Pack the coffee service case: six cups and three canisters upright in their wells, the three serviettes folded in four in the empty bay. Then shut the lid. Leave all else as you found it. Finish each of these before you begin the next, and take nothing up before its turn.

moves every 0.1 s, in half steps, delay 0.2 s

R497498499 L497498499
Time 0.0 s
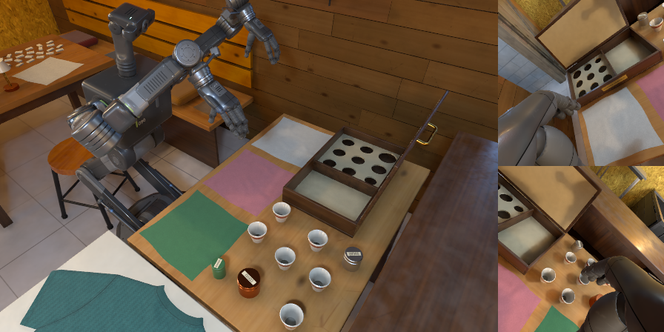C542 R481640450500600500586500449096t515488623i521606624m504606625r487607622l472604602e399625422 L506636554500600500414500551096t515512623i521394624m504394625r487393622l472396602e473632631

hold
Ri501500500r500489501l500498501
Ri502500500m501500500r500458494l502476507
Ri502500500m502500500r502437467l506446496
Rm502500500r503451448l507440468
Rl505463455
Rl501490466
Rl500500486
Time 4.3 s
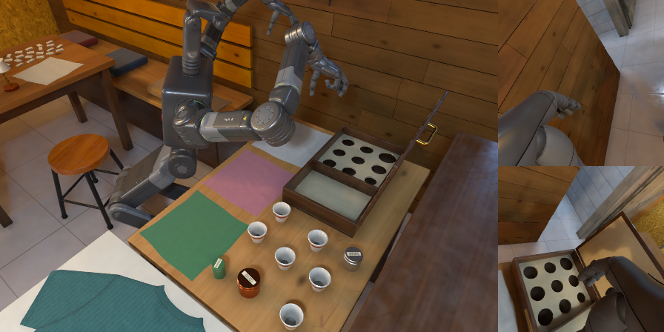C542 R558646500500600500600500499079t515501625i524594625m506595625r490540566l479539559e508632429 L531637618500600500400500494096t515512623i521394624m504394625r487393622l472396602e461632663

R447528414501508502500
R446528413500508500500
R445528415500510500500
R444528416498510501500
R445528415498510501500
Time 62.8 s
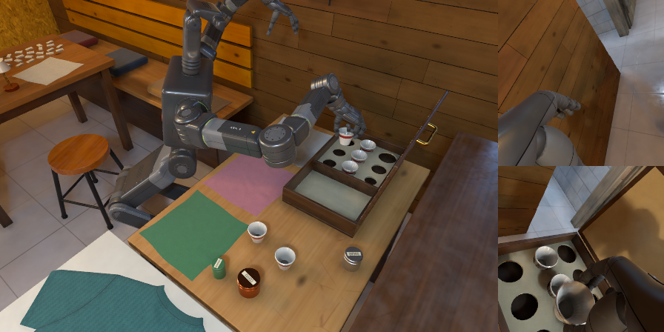C542 R584684499499600500600501491047t515516624i524578626m506577625r490541565l478540559e515646433 L531636618500600500400500494096t515512623i521394624m504394625r487393622l472396602e461632663

R537504584502488499500
R530516570502490499500
R525530557
R516544537
R510548522
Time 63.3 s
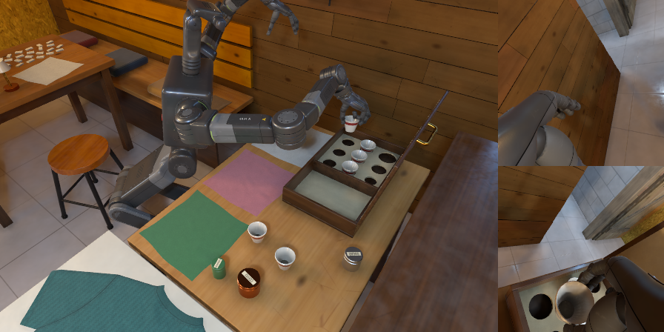C542 R594687521499600499600501501047t515516624i524578626m506577625r490541565l479540559e525647453 L531637618500600500400500494096t515512623i521394624m504394625r487393622l472396602e461632663

R503546507
R500540500
R497532499
R499522498
R497514499
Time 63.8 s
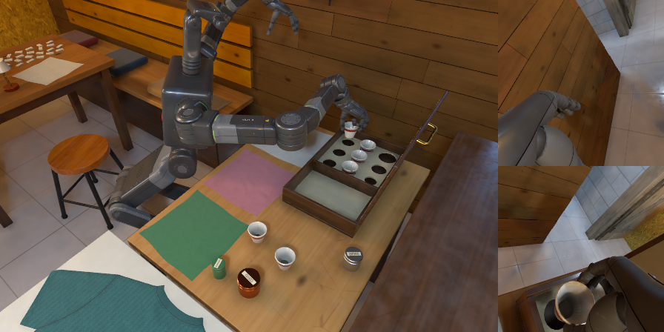C542 R596699525500600500600500501047t515516624i524578626m506577625r490541565l479540559e527653458 L531636618500600500400500494096t515512623i521394624m504394625r487393622l472396602e461632663

hold
hold
R498496496
hold
hold
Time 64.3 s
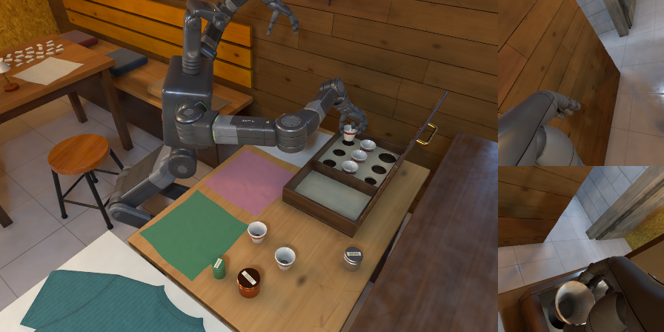C542 R596701525500600500600500501047t515516624i524578626m506577625r490541565l479540559e527654458 L531637618500600500400500494096t515512623i521394624m504394625r487393622l472396602e461632663

hold
R498496496
R497496495
R497498495
hold
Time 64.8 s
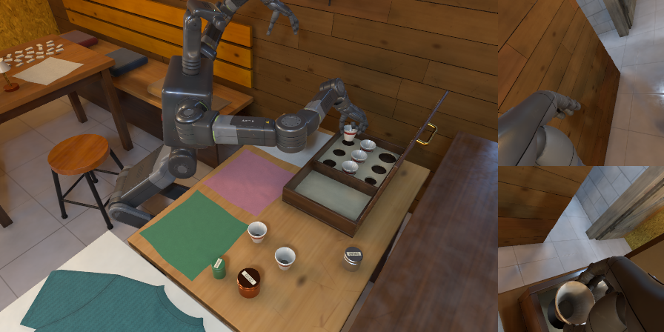C542 R596701525500600500600500501047t515516624i524578626m506577625r490541565l479540559e527654458 L531637618500600500400500494096t515512623i521394624m504394625r487393622l472396602e461632663

R496498497
hold
hold
R498500496504500500500
R498502492509500500500
R499506489514500502500
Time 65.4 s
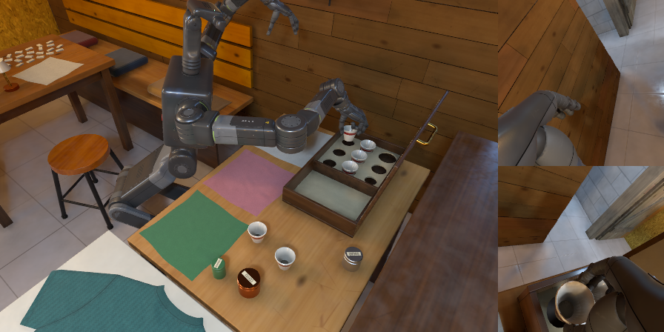C542 R595701525500600500600500501047t515516624i524578626m506577625r490541565l478540559e527654457 L531637618500600500400500494096t515512623i521394624m504394625r487393622l472396602e461632663

R499508489517498503500
R499514489514500502500
R497520493512500501500
R498522496
R496524497
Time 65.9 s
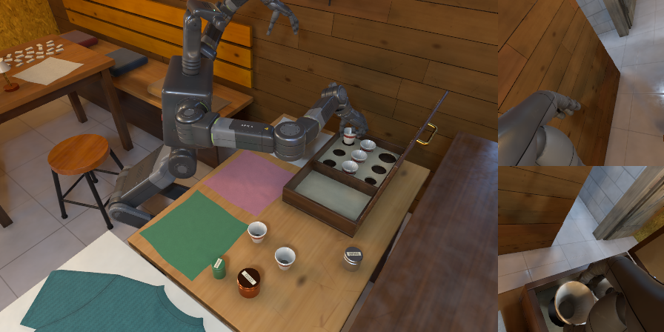C542 R596704523498599511600502501047t515516624i524578626m506577625r490541565l479540559e526657452 L531636618500600500400500494096t515512623i521394624m504394625r487393622l472396602e461632663

R499520498
R499516498
R499506498
hold
hold
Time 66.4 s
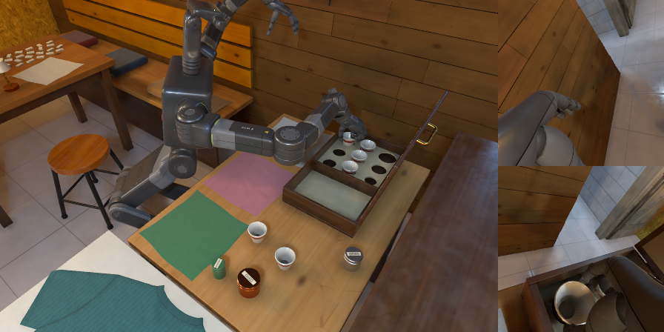C542 R596710523498599513600502501047t515516624i524578626m506577625r490541565l479540559e525661451 L531637618500600500400500494096t515512623i521394624m504394625r487393622l472396602e461632663

Rt500501500i500499500
Rt500501500
Rt500499500i500501500
Rm500501500
Rt500498500i500502500m500503500
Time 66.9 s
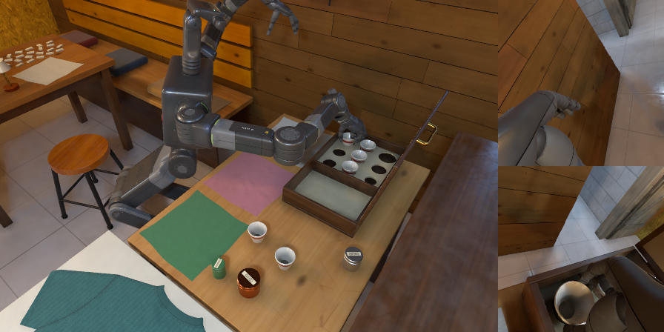C542 R596710523498599513600502502047t515515624i524578626m506577625r490541565l479540559e525661451 L531637618500600500400500494096t515512623i521394624m504394625r487393622l472396602e461632663

Rt500497500i500503500m500503500
Rt500495500i500505500m500505500
Rt500493500i500507500m500507500
Rr500500501l500500501
hold
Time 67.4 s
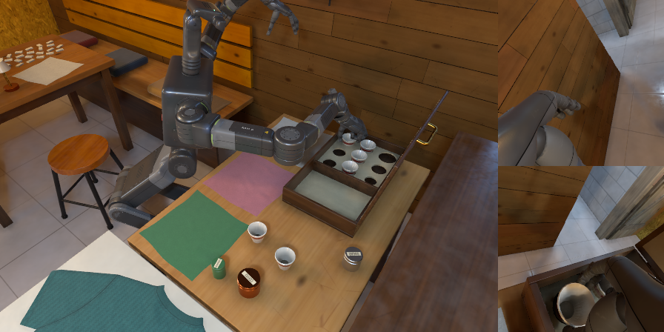C542 R596710523498599513600502501056t515511624i524583626m507582625r490541565l479540559e525661451 L531637618500600500400500494096t515512623i521394624m504394625r487393622l472396602e461632663

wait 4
Rl501499500
R497500499
R498498501
R498490501
R497476499
R497460499
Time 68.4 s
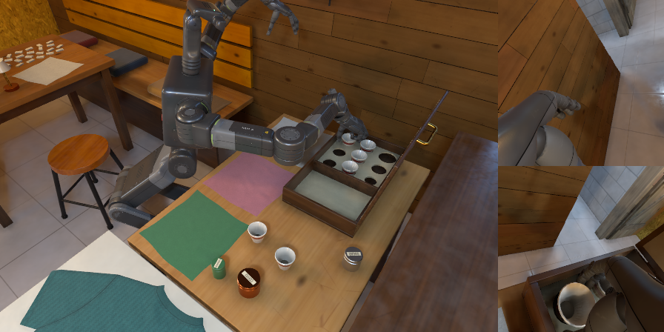C542 R595710523498599513600502502065t515506624i524587626m507586625r490540566l479539560e525661451 L531637618500600500400500494096t515512623i521394624m504394625r487393622l472396602e461632663

R496448497
R497432499493500499500
R497420499486500498500
R489414486483500497500
R477422462483502497500
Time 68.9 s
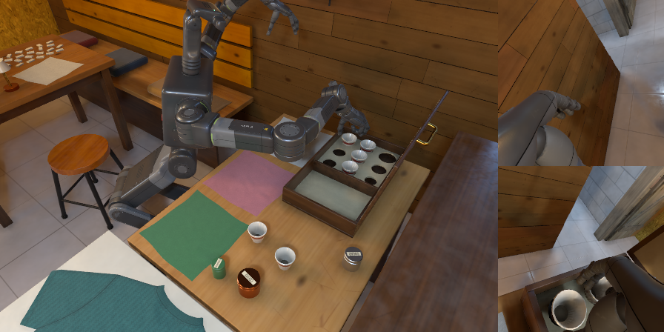C542 R595698523499599510600501501065t515506624i524587626m507586625r490540566l479539560e526653453 L531636618500600500400500494096t515512623i521394624m504394625r487393622l472396602e461632663

R464444435488506499500
R453470416496510500500
R448490407500512500500
R447494404500512500500
R447496405498510501500
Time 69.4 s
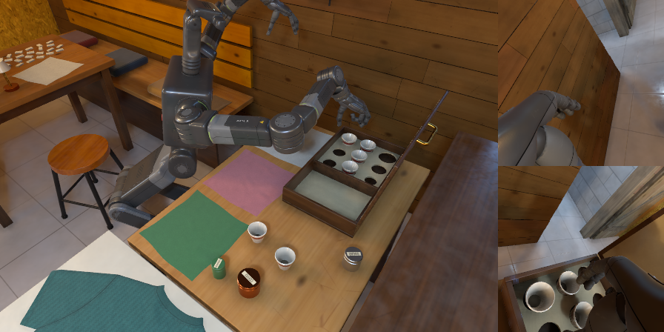C542 R588684510500600500600500497065t515506624i524587626m507586625r490540566l479539560e520646441 L531637618500600500400500494096t515512623i521394624m504394625r487393622l472396602e461632663

R446496408501510502500
R447496405501510502500
R447496405500510500500
R447496405498510501500
R446496408498510501500
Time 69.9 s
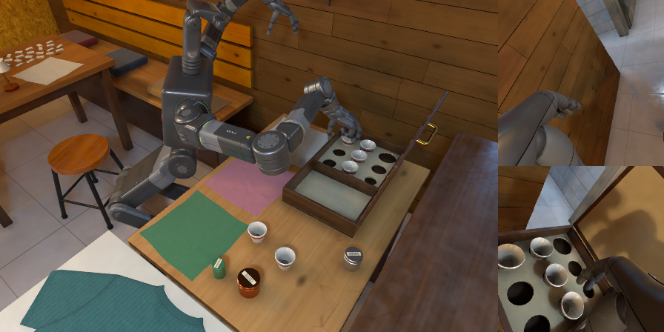C542 R575684486501600501599500487065t515506624i524587626m507586625r490540566l479539560e506648420 L531637618500600500400500494096t515512623i521394624m504394625r487393622l472396602e461632663

R446496408501510502500
R446496406501510502500
R447496405500510500500
R448496407498510501500
R448496407498510501500
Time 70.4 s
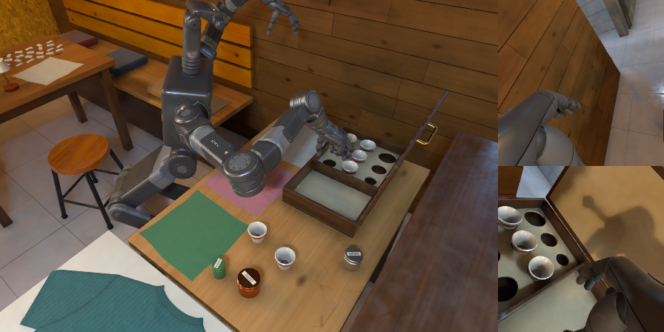C542 R562683463500600501598500479065t515506624i524587626m507586625r490540566l479539560e486651405 L531636618500600500400500494096t515512623i521394624m504394625r487393622l472396602e461632663

R446494408500510500500
R446494408500510500500
R446496408501510502500
R448496407501512502500
R448496407500512500500
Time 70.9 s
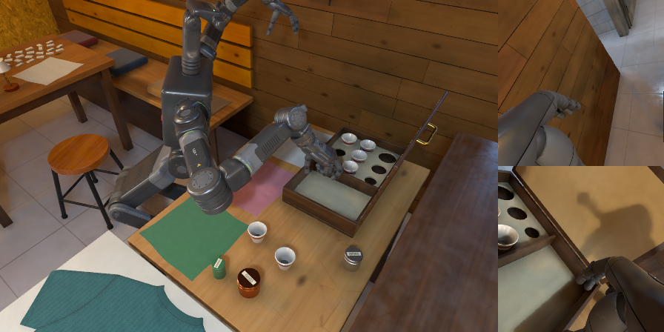C542 R550682442501600500596499471065t515506624i524587626m507586625r490540566l479539560e468655398 L531636618500600500400500494096t515512623i521394624m504394625r487393622l472396602e461632663

R448496407498510501500
R446496408498510501500e420524496
R447496410500510500500e428528499
R450496411500510500500
R454496415500512500500
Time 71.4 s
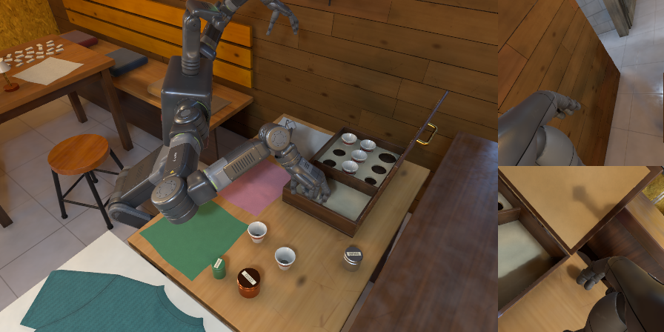C542 R535682416500600500592500461065t515506624i524587626m507586625r490540566l479539560e443662395 L531636618500600500400500494096t515512623i521394624m504394625r487393622l472396602e461632663

R455504422498512501500
R461510434498510501500
R468520442
R474530455e462514509
R481534465e469516509
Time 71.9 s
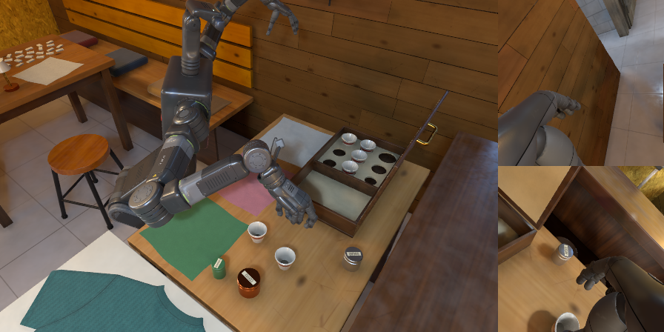C542 R524683396500600500588500453065t515506624i524587626m507586625r490540566l479539560e429665397 L531636618500600500400500494096t515512623i521394624m504394625r487393622l472396602e461632663

R486534476
R489530483
R493526490
R497520493
R499510498
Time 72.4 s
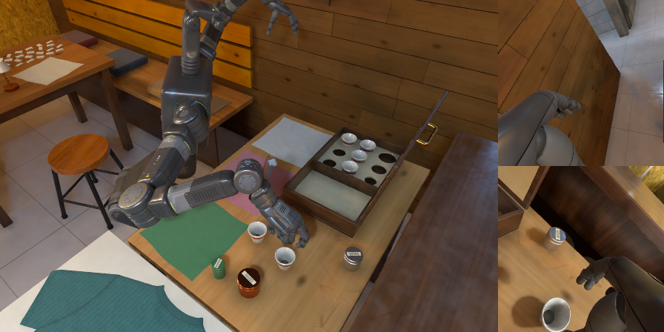C542 R520691389500600500588500453065t515506624i524587626m507586625r490540566l479539560e424667399 L531636617500600500400500494096t515512623i521394624m504394625r487393622l472396602e461632663

hold
hold
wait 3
R502498504
R504500505
hold
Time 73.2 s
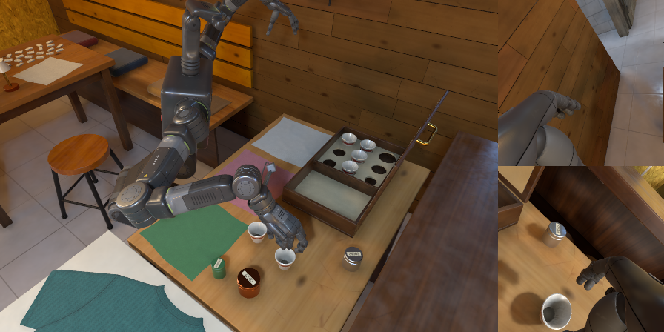C542 R520694388500600500588500453065t515506624i524587626m507586625r490540566l479539560e422667399 L531636618500600500400500494096t515512623i521394624m504394625r487393622l472396602e461632663

hold
hold
R500508500t500497500i500504500m500504500
R502520499
R504536498
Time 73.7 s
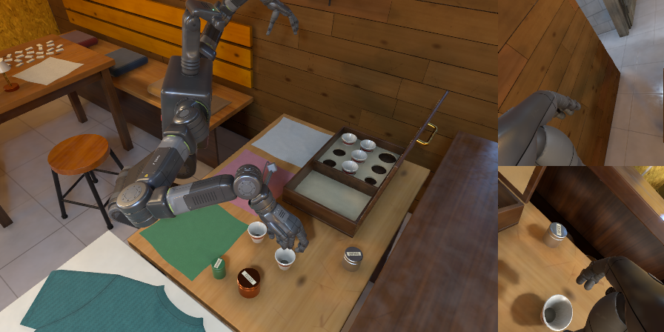C542 R520694388500600500588500453066t515506624i524587626m507587625r490540566l479539560e423667399 L531636618500600500400500494096t515512623i521394624m504394625r487393622l472396602e461632663

R504546498e495508503
R502550499
R503548501
R503542501
R501536502
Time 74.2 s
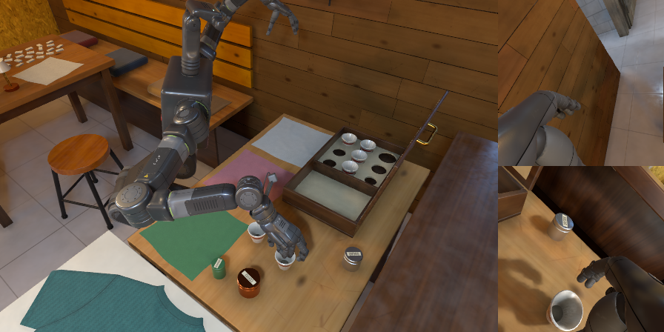C542 R521704387500600500588500453072t515504624i524591626m507590625r490540566l479539560e421668400 L531636618500600500400500494096t515512623i521394624m504394625r487393622l472396602e461632663

R500526500
R500518500
hold
R501502502
R501498502500498500500
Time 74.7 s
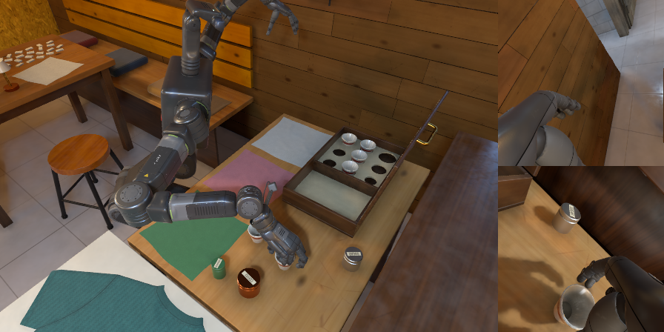C542 R521712387500600500588500453072t515504624i524591626m507590625r490540566l479539560e420668400 L531636618500600500400500494096t515512623i521394624m504394625r487393622l472396602e461632663

hold
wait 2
Rt500505500i500497500m500494500
Rt500511500i500491500m500489500
Rt500511500i500490500m500489500
Rt500504500i500491500m500495500
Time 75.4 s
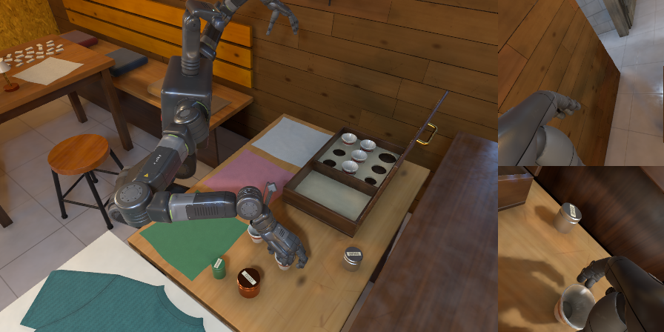C542 R521712387500600500589500454070t515505624i524590626m507589625r490540566l479539560e420668400 L531636618500600500400500494096t515512623i521394624m504394625r487393622l472396602e461632663

Rt500503500i500496500m500498500
Rt500501500i500500499
Rt501504499i500500499m500497499r500500497l500501498
Rl500500497
Rt500505499i500498500m500495499r500500497
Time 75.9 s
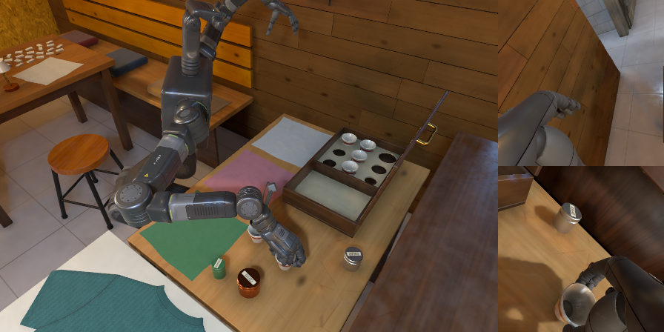C542 R521712387500600500589500454051t515513625i524580625m507579625r490540566l479539559e420668400 L531636618500600500400500494096t515512623i521394624m504394625r487393622l472396602e461632663

Rt500505500i500497500m500496500r500500497l501500498
Rm500496500r500500497l501501498
Rt499506500
Rr500501498l500501498
R501496502
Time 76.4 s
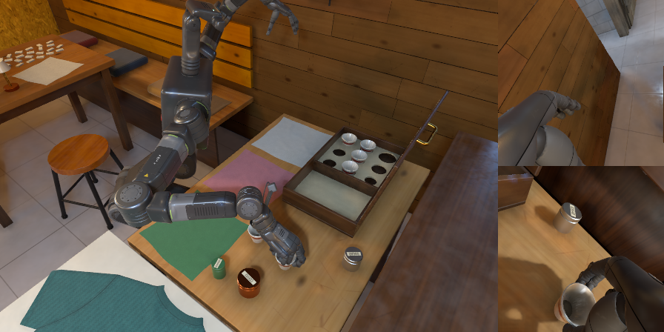C542 R521712387500600500589500454049t515514624i524579625m506578625r490540561l479540555e420668400 L531636618500600500400500494096t515512623i521394624m504394625r487393622l472396602e461632663

R501486502
R501474502e500506500
R501458502e506508499
R501446502
R501430502
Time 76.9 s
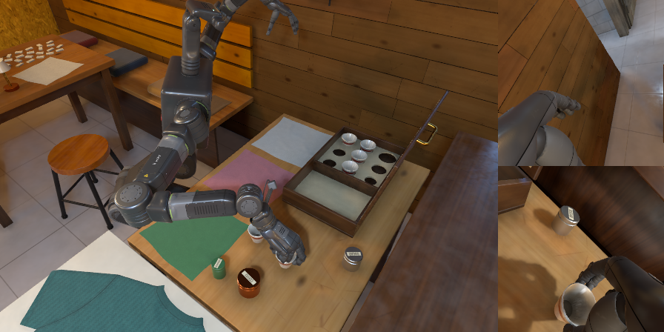C542 R521708387500600500589500454049t514514624i524579625m506578625r490541560l479540554e421668400 L531636618500600500400500494096t515512623i521394624m504394625r487393622l472396602e461632663

R502420504
R509414518
R520416537e542494486
R533438564500492500500
R545464583500486500500
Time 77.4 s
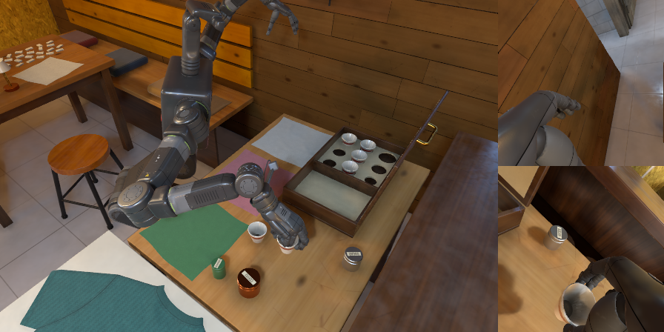C542 R522691390500600500589500454049t514514624i524579625m506578625r490541560l479540554e424667399 L530636617500600500400500494096t515512623i521394624m504394625r487393622l472396602e461632663

R549488592501484502500
R551494595500486500500
R549496596500486500500
R548496594500486500500
R548498594502486499500
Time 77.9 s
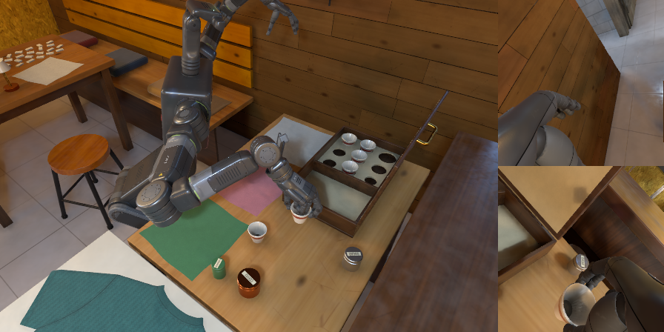C542 R534684413500600500594500465049t514514624i524579625m506578625r490541560l479540554e441662395 L531636618500600500400500494096t515512623i521394624m504394625r487393622l472396602e461632663

R548498594502488499500
R548496594500488500500t501505500m500496499
R550496594500486500500
R550496594500486500500
R549496596502486499500e587476520
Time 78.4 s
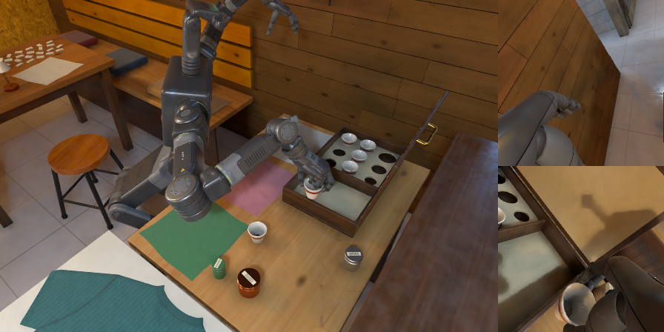C542 R545684434500600500597500474049t515514624i524579625m506578625r490541560l479540554e457657396 L531636618500600500400500494096t515512623i521394624m504394625r487393622l472396602e461632663

R547496593499488498500e585474528
R547496593499488498500e585474534
R548498594500486500500
R547496593502486499500
R547496593502486499500
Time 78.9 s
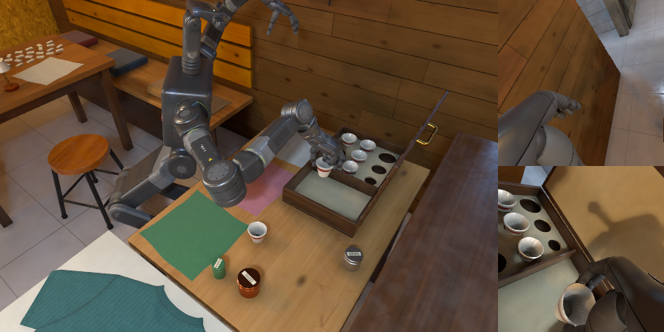C542 R559684461500600500599500487049t515514625i524579625m506578625r490541560l479540554e484651404 L531637618500600500400500494096t515512623i521394624m504394625r487393622l472396602e461632663

R545496594500488500500
R546496595499488498500
R547496593501486497500
R546496589501486497500
R545496587502486499500
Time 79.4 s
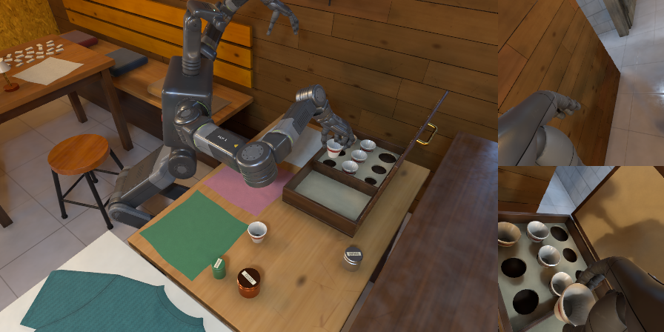C542 R570684482500600500600500497049t515514625i524579625m506578625r490541560l479540554e501648416 L531636618500600500400500494096t515512623i521394624m504394625r487393622l472396602e461632663

R541500585500486500500e553490568
R538508573500486500500e541496558
R529522559501490497500e532502547
R521538543e527518538
R512548525e518522523
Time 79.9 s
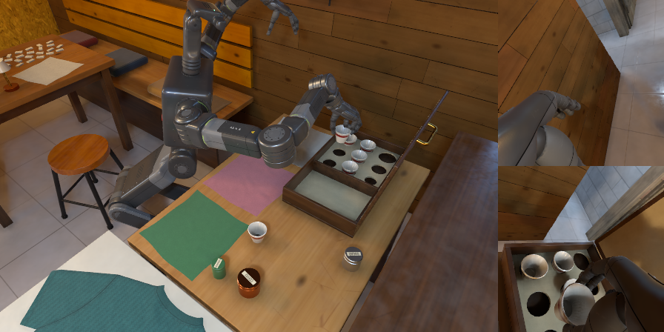C542 R582686505500600500599500511049t515514625i524579625m506578625r490541560l479540554e516646434 L531637618500600500400500494096t515512623i521394624m504394625r487393622l472396602e461632663

R506548513
R502542504
R500534500500500500500t499506499
R499524498
R499518498
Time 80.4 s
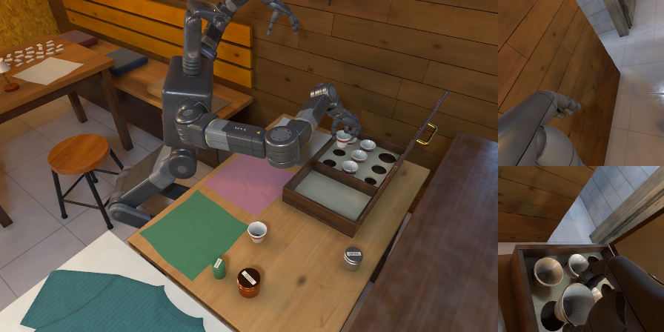C542 R584697509500600500599500511049t515514625i524579625m506578625r490541560l479540554e519652437 L531636618500600500400500494096t515512623i521394624m504394625r487393622l472396602e461632663

hold
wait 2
R497498499
hold
R496504497
R495512498
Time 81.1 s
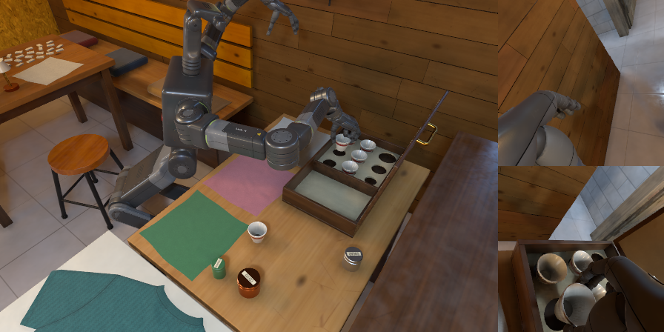C542 R584700509500600500599500511049t514514624i524579625m506578625r490541560l479540554e519653437 L531636618500600500400500494096t515512623i521394624m504394625r487393622l472396602e461632663

R494520496
R495526498
R495528498
R496528497
R498522496
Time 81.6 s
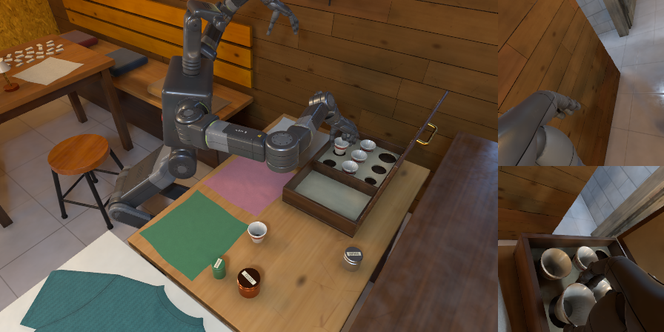C542 R583706509500600500599500511049t514514624i524579625m506578625r490541560l479540554e519655436 L531637618500600500400500494096t515512623i521394624m504394625r487393622l472396602e461632663

R499518498
R497512499
hold
hold
hold
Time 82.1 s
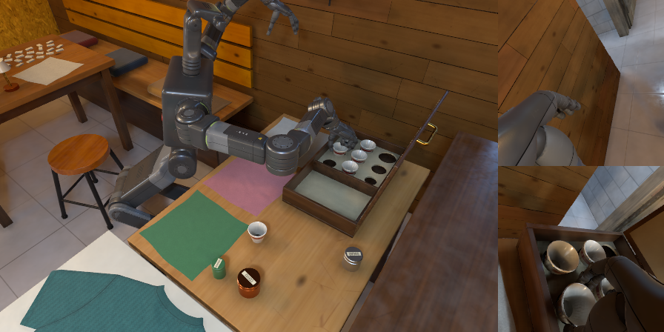C542 R583710509500600500599500511049t514514624i524579625m506578625r490541560l479540554e519658436 L531637618500600500400500494096t515512623i521394624m504394625r487393622l472396602e461632663

hold
hold
R497498495
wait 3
Rt501504500m500497500
Rt500502500i500499500m500499500
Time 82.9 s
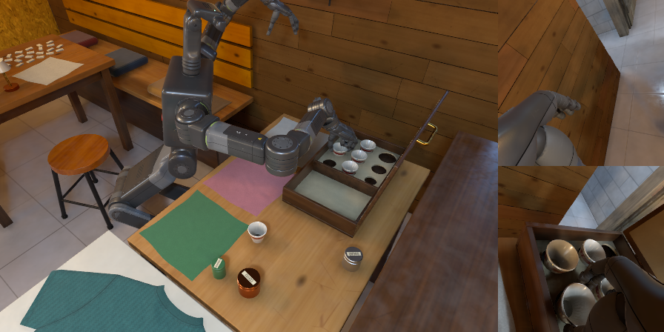C542 R583710508500600500599500511048t514515624i524579625m506578625r490541560l479540554e519658436 L531637618500600500400500494096t515512623i521394624m504394625r487393622l472396602e461632663

Rt500499500i500501500m500501500
Rt500499500
Rt500498500i500502500m500502500
Rt500498500i500503500m500503500
Rt500495500i500506500m500506500r500500501l500500501
Rt500494500i500507500m500507500r500500502l500500502
hold
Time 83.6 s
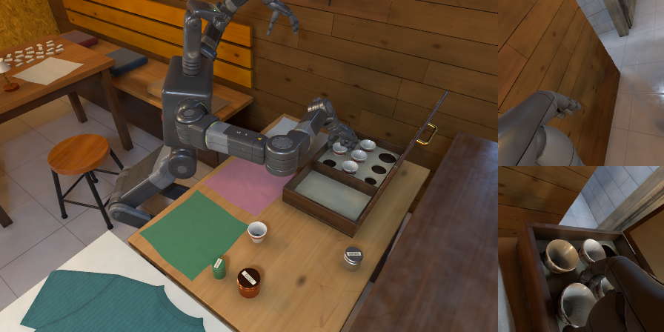C542 R583710508500600500599500511055t515512624i524582625m507581625r490541560l479540554e519658436 L531637618500600500400500494096t515512623i521394624m504394625r487393622l472396602e461632663

Rr500500502l500500502
Rr500500502
Rl500500502
Rr500500502
Rr500500502
Rl500500501
Rr500500502
R498498501r500499501l500499501
hold
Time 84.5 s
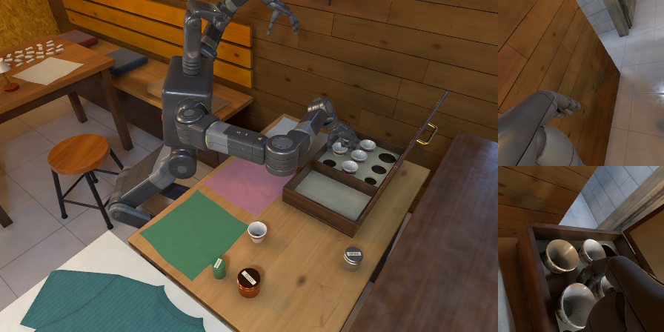C542 R583710508500600500599500511066t514506624i524588625m507587625r490541565l478540558e519658436 L531637618500600500400500494096t515512623i521394624m504394625r487393622l472396602e461632663

R498496501l501499501
R500486500
R498474501
R497458499499498498500
R497446499
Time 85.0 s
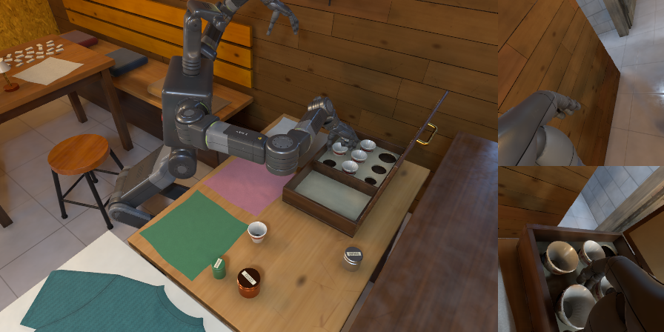C542 R583709509500600500599500511066t514506624i524588625m507587625r490540566l479539560e519657436 L531637618500600500400500494096t515512623i521394624m504394625r487393622l472396602e461632663

R498428496
R495420494
R480416477498502501500
R461424457498506501500
R444448436500510500500
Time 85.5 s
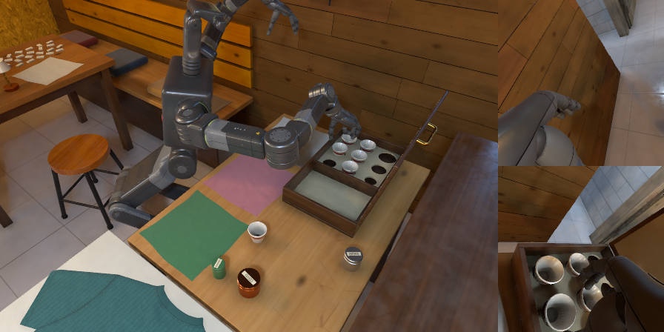C542 R582691507501600499599500511066t514506624i524588625m507587625r490540566l479539560e517649435 L531637618500600500400500494096t515512623i521394624m504394625r487393622l472396602e461632663

R433472421500514500500
R428490415501516502500
R428494417501514502500
R428496417500514500500
R428496417500514500500
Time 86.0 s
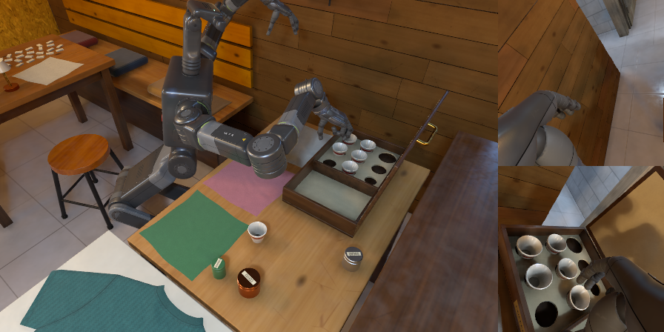C542 R566684489501600500600499500066t514506624i524588625m507587625r490540566l479539560e504647419 L531636618500600500400500494096t515512623i521394624m504394625r487393622l472396602e461632663

R429496419501514502500e420504441
R428494417499514503500
R428494417498514501500
R427496418500514500500
R428496417500514500500
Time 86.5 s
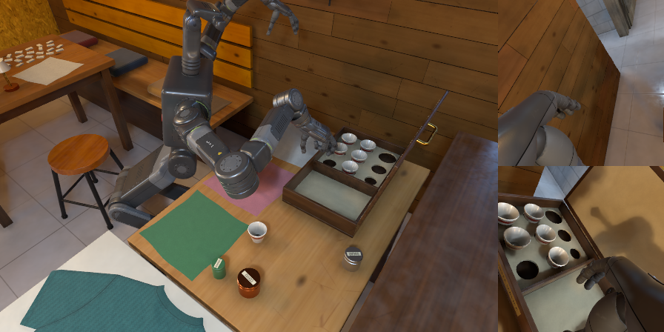C542 R548683468501600499599499488066t514506624i524588625m507587625r490540566l479539560e483650404 L531636618500600500400500494096t515512623i521394624m504394625r487393622l472396602e461632663

R429494419499514503500
R429494419499514503500
R428494417500514500500
R428496417500514500500
R429496419500514500500
